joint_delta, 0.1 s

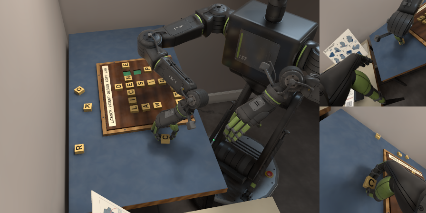R joints 87 23 -101 103 57 -104 132, 482 -115 42, 0 0 -100, 62 -79 0, 29, tips 15 25 124, 23 69 125, 7 69 125, -10 40 61, -21 39 55. L joints 99 58 -79 131 79 -74 46, 403 142 220, 1 0 -100, -87 50 -1, 96, tips 15 12 123, 21 -106 124, 4 -106 125, -13 -107 122, -28 -104 102. Torso joints 363. Base. Camera 1101 395 1016, -53 -46 -71, -66 75 0

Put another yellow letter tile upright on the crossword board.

R579516464534567516505485t501515497i499492499m500492498r500500498l500500499 L499498507498503495499500 T498 B500500500
